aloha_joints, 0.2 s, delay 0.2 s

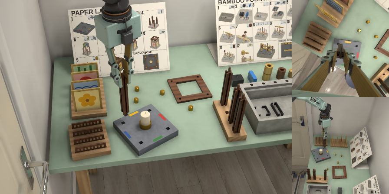R joints 32 36 95 -1 49 34, 704 -426 238, -2 -1 -100, -90 -43 2, 21. Torso joints 147. Base. Camera 774 563 1019, -11 -74 -66, -99 16 -1
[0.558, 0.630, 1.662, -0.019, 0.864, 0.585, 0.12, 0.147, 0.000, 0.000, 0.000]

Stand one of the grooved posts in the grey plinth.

[0.551, 0.649, 1.676, 0.002, 0.817, 0.574, 0.00, 0.147, 0.000, 0.000, 0.000]
